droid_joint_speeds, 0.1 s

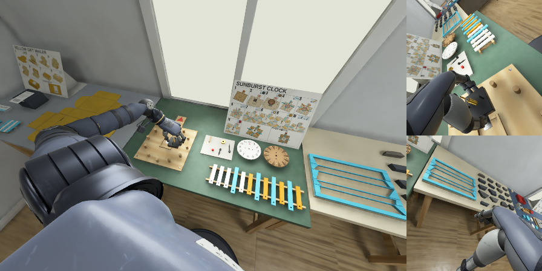R joints -34 47 50 125 64 -78 0, 351 -481 242, 0 0 -100, 100 0 0, 96, tips 15 -12 123, 21 106 124, 4 106 125, -13 107 122, -28 104 102. L joints -17 64 3 89 102 -64 -81, 373 454 73, 0 1 -100, -42 91 1, 51, tips 15 -13 124, 24 -78 126, 7 -78 125, -10 -43 56, -22 -42 51. Torso joints 789. Base. Head 39 52. Camera 109 48 704, 48 39 -78, 63 -78 0

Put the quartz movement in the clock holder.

[0.00, 0.01, -0.01, 0.00, 0.00, 0.00, 0.01, 0.00, 0.000, 0.000, 0.000, 0.000, 0.000, 0.000, 0.000, 0.000, 0.000, 0.000, 0.000, 0.000, 0.000, 0.000, 0.000, 1.14, -0.12, -0.78, -0.73, -0.14, -1.20, -1.34, 0.62, 0.000, 0.000, 0.000, 0.000, 0.000, 0.000, 0.000, 0.000, 0.000, 0.000, 0.000, 0.000, 0.000, 0.000, 0.000, 0.000, 0.000, 0.000, 0.00, 0.00, 0.00]
